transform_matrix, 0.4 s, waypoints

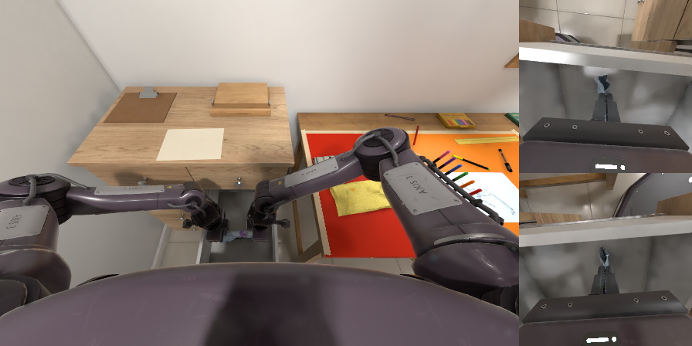R 317 12 630, 0 11 -99, -100 0 0, 2. L 317 145 630, 0 -11 -99, 100 1 0, 2. Base. Head 0 56. Camera 126 1 1347, 56 0 -83, 0 -100 0
right matrix: 0.004 -1.000 0.001 0.317 -0.994 -0.004 0.107 0.012 -0.107 -0.001 -0.994 0.630; gripper: 0.002
left matrix: -0.005 1.000 -0.001 0.317 0.994 0.005 -0.108 0.145 -0.108 -0.002 -0.994 0.630; gripper: 0.002
base: 0.000 0.000 0.000
head: 0.000 0.977

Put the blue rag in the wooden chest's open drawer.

right matrix: 0.009 -0.999 0.045 0.368 -0.995 -0.005 0.102 0.012 -0.102 -0.046 -0.994 0.583
left matrix: -0.001 0.999 0.044 0.367 0.995 0.005 -0.102 0.145 -0.102 0.044 -0.994 0.584; gripper: 0.000
head: -0.003 0.977
